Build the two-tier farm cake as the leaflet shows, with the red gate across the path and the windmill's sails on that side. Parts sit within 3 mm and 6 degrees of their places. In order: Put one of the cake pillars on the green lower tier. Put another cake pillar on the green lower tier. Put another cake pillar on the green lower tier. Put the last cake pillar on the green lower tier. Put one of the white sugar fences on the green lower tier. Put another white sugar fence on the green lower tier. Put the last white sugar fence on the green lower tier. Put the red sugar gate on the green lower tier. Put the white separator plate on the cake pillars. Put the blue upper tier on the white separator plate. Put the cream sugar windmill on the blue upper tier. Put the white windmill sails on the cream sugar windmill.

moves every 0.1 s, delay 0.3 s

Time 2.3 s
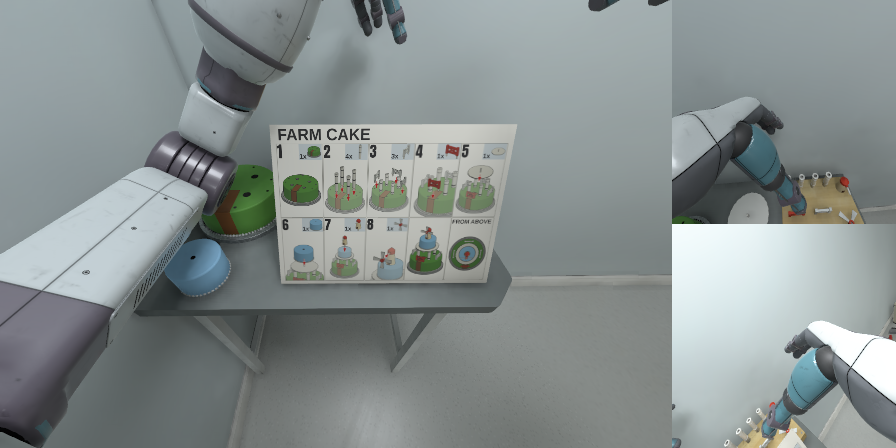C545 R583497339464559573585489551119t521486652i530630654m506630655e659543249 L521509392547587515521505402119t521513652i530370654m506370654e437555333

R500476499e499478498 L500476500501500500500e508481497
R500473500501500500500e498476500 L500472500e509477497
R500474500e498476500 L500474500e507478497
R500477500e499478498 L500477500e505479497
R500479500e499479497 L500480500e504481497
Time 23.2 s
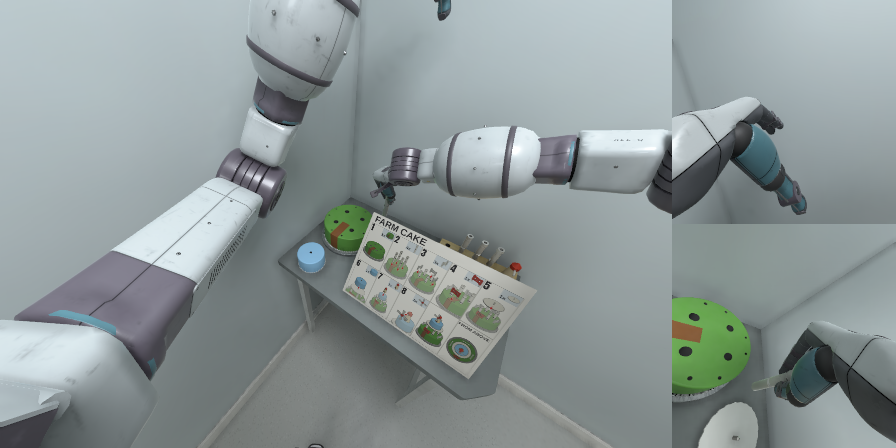C545 R540629412530594516467494594004t522540653i524572655m509556578e616536314 L550492396559574531468557424119t522514652i530370654m506370654e455568344

R457503515
R466507512
R478511508
R487511504
R495508502
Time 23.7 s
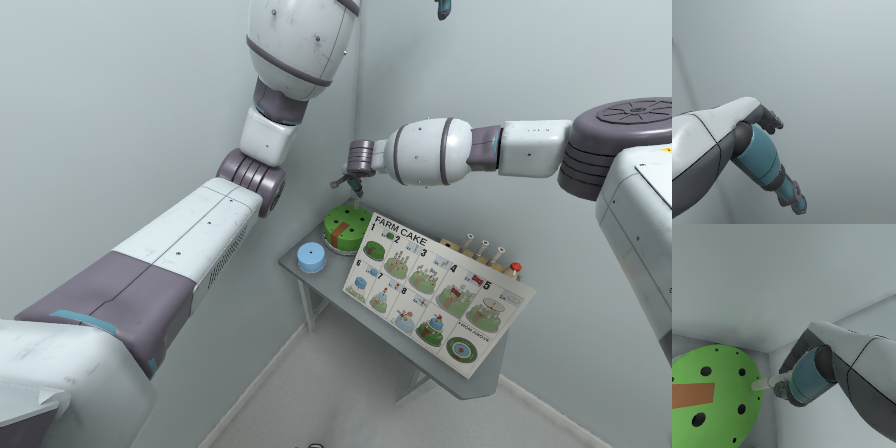C545 R517629420531594516467494594004t522540653i524572655m509556578e598539324 L550492396559574531468557424119t522514652i530370654m506370654e456568344

R499504500
R500501500
hold
hold
hold
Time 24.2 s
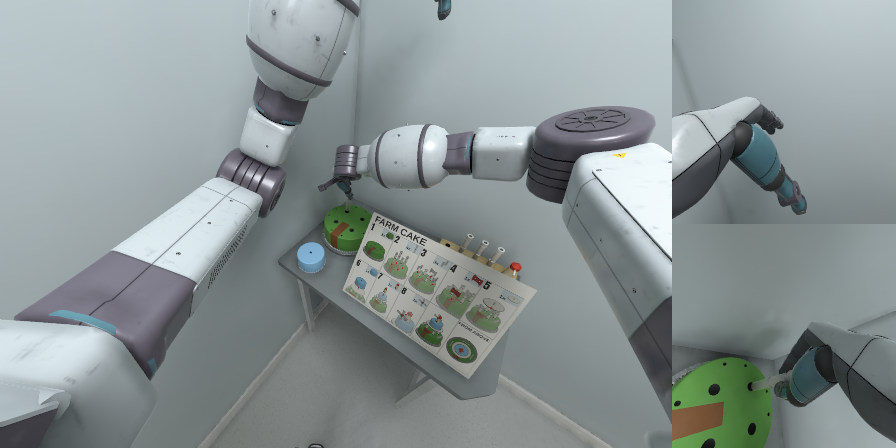C545 R510633422531594517467494594004t522540653i524572655m509556578e591542327 L550492396559574531468557424119t522514652i530370654m506370654e455568344

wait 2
R500502501
R500505501499500501500
R500506501
R500504501
R500503500
R500503499
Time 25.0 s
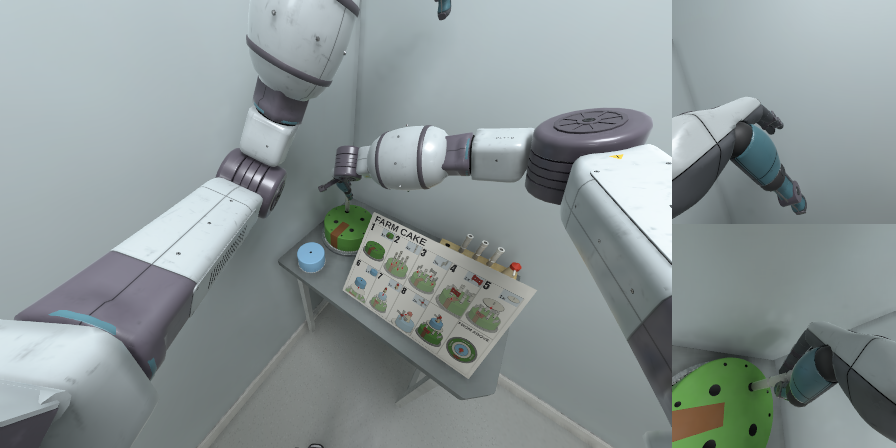C545 R510635423530594516467494594004t522540653i524572655m509556578e591544327 L550492396559574531468557424119t522514652i530370654m506370654e455568344

R500505499
R500506500
R500506500
R500504500
hold
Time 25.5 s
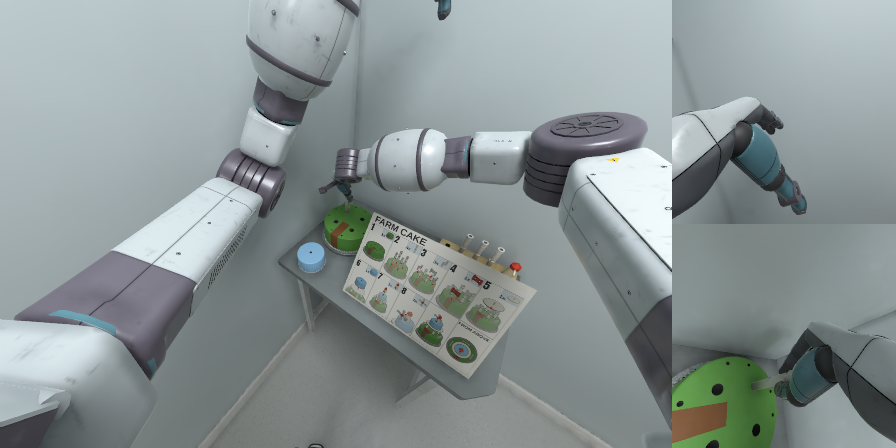C545 R510637423530594516467494594004t522540653i524572655m509556578e591545327 L550492396559574531468557424119t522514652i530370654m506370654e455568344

R500501500
hold
hold
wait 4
R500505500
R500511500
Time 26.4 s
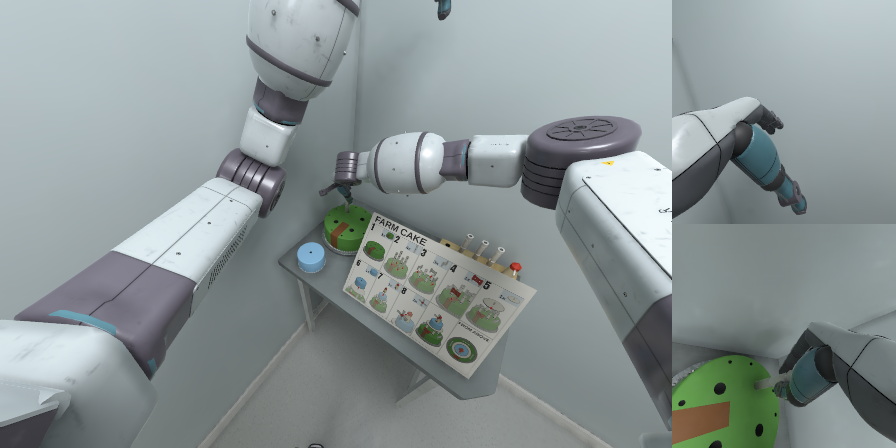C545 R510639423530594516467494594004t522540653i524572655m509556578e591546327 L550492396559574531468557424119t522514652i530370654m506370654e455568344

R499516500
R499516500500500499500t503513496i502488496
R500514500t501504499i501496499
R500511500t500499500i500501500
R500505500
R500501500t500499500
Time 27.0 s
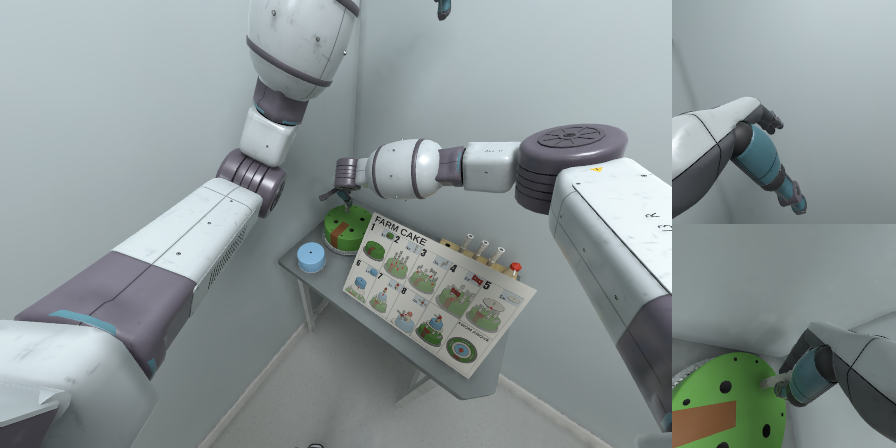C545 R509644423530594516467495594004t522540653i524573655m509556578e589549327 L550492396559574531468557424119t522514652i530370654m506370654e455568344

Ri500501500
Rt500497500i499503500
Rt500493500i499509500m500498503
Rt500493500m500499504
Rt500497500i499505500m500499509
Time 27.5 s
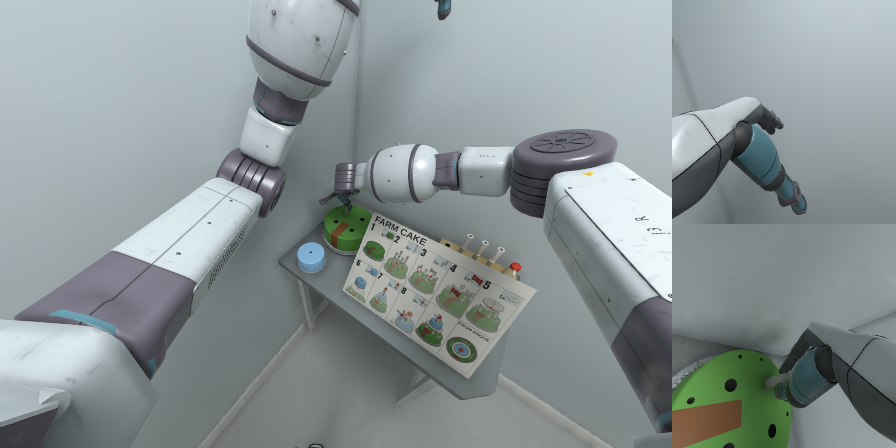C545 R509647423530594516467495594007t522538653i524575655m509556578e588551327 L550492396559574531468557424119t522514652i530370654m506370654e455568344

Rm500499509
R501499500t500501500m500498506
R506493498m500499504
R513486495m500500503
R524482491
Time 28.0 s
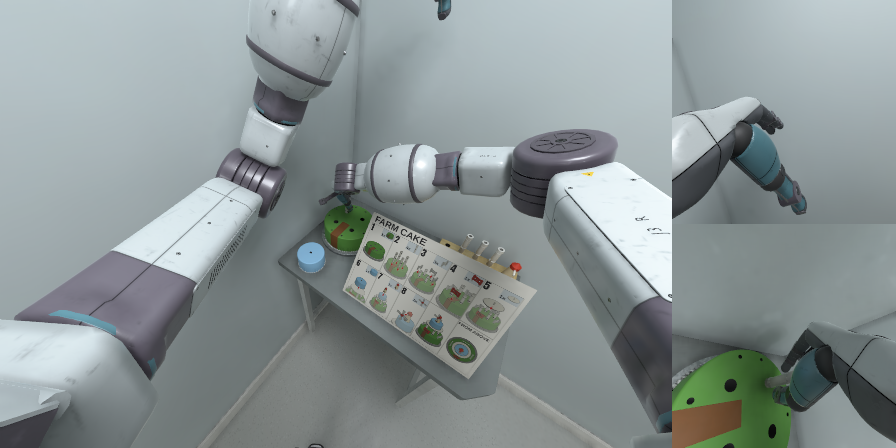C545 R509647423530594516467495594016t522532653i523583655m509554589e589551327 L550492396559574531468557424119t522514652i530370654m506370654e455568344

R534485486t500499500i500501500m500501502
R544487483i500502500
R549489481
R551491480e545487475
R551493480500500500500e543488473
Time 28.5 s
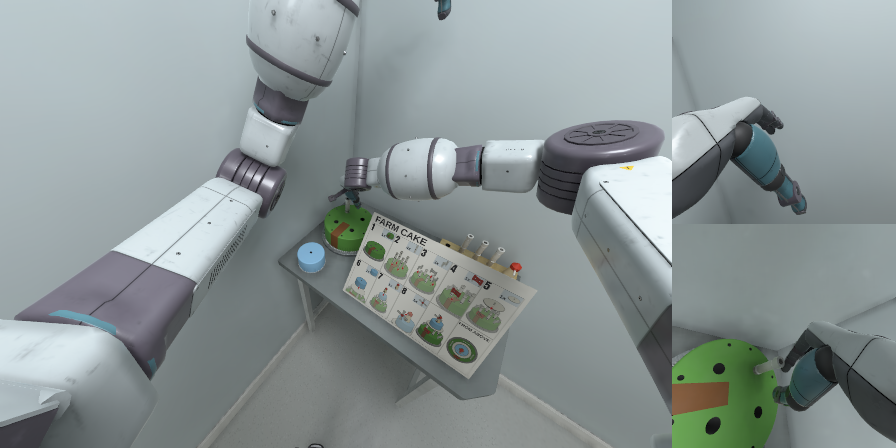C545 R521640418531594516467494594016t522532653i523584655m509554593e604544321 L550492396559574531468557424119t522514652i530370654m506370654e456568344

R552495480e542491471
R552495481e541492469
R552497480e539493467
R552497480e537494466
R552496481e535495464
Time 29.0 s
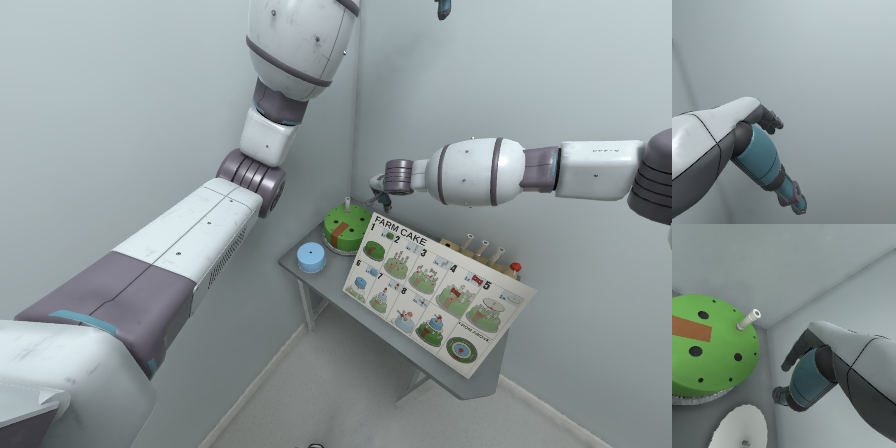C545 R546636409530594517467493594018t521532653i523585655m509554593e622540309 L550492396559574531468557424119t522514652i530370654m506370654e455568344

R552499480e533496463
R552500480e531497462
R552500480e529498461
R552501480e527498461
R552502480e524499461
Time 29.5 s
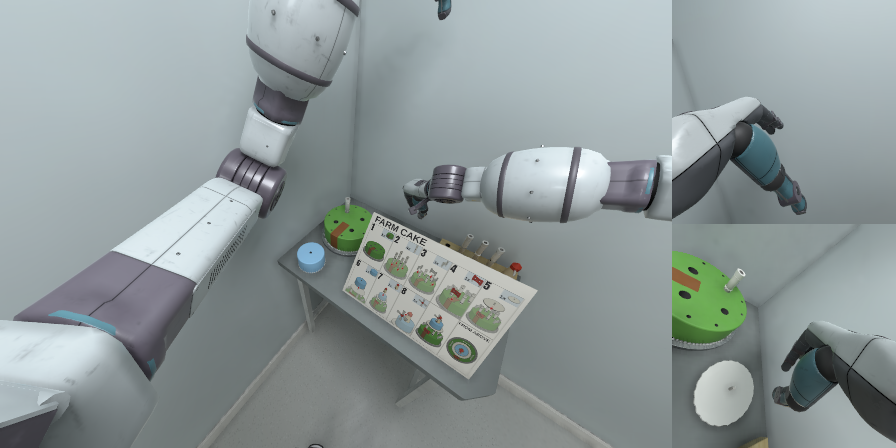C545 R573634398530594517467494594018t521532653i523585655m509554593e642537291 L550492396559574531468557424119t522514652i530370654m506370654e455568344

R551505480e522501462
R549505482e519501463
R543509483500500500500e515503469
R536510487e511503475
R525513490
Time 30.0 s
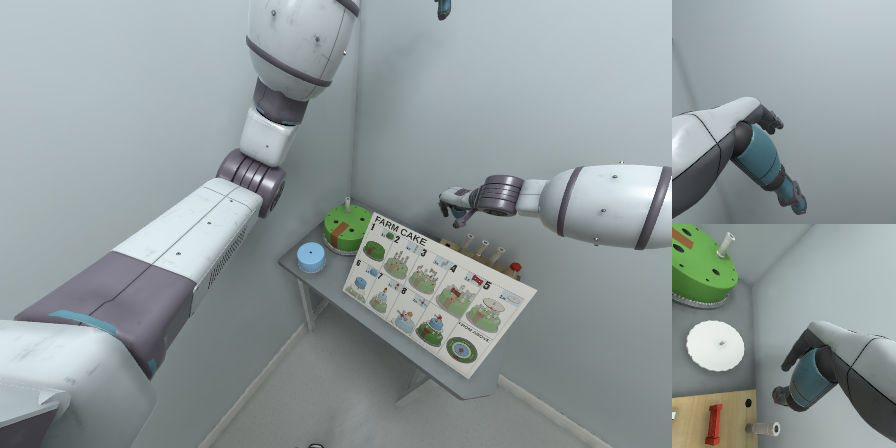C545 R603635386530594517467494594018t521532653i523585655m509554593e658537266 L550492396559574531468557424119t522514652i530370654m506370654e455568344

R515513494
R507509498
R502505500
R500501500
hold
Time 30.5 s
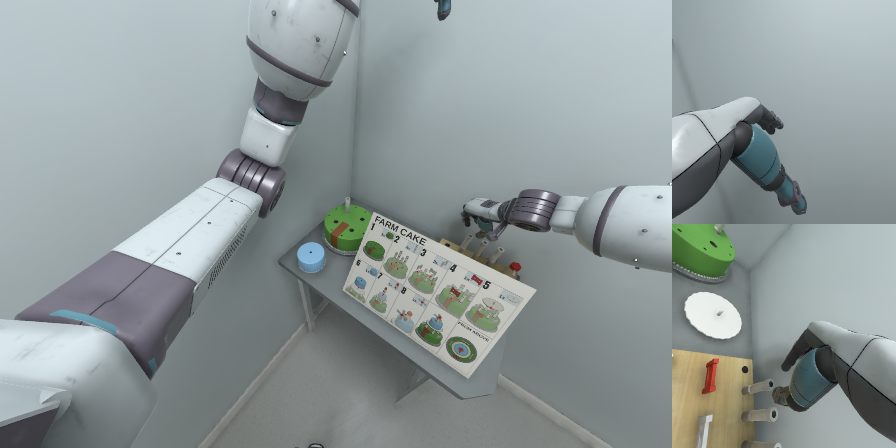C545 R618641381530594517467494594018t521531653i523585655m509554593e661539259 L550492396559574531468557424119t522514652i530370654m506370654e455568344

hold
hold
R500510500
R500520501
R500527500
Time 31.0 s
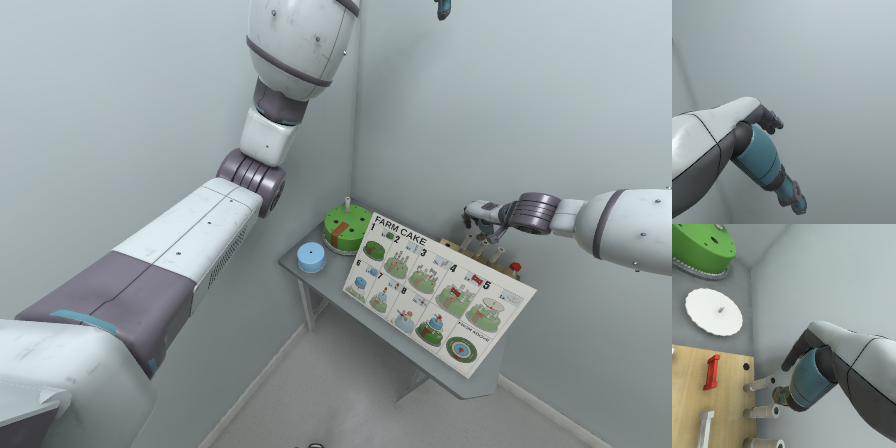C545 R618642381530594517467494594018t521531653i523585655m509554593e662540258 L550492396559574531468557424119t522514652i530370654m506370654e455568344

R500526500t500502500i500497500
R500522500t500505500i501494500
R500516500t500508500i501491500
R500508500t500510500i501489500
Rt500509500i501494500
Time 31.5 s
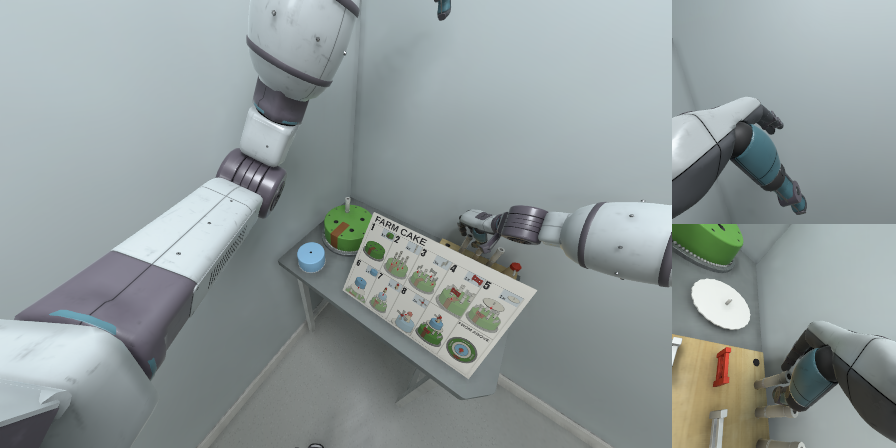C545 R618653381530594516467494594016t522533653i523584655m509554593e660544261 L550492396559574531468557424119t522514652i530370654m506370654e455568344

Rt499500500
Rt500504498i501492497m500500499
Rt502510496i502485495m500500496
Rt502517495i502482494
Rt502517495m500500496
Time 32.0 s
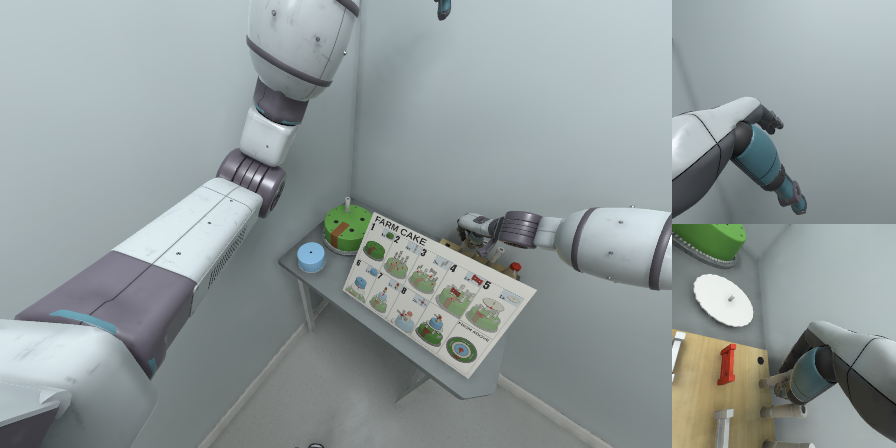C545 R618656381530594517467494594004t521540653i524574655m509554593e660547262 L550492396559574531468557424119t522514652i530370654m506370654e455568344

Rm500500496
R500499500i503484494m500500496
R500495500m500500496
R500490500
R500485500t503518495m500500496
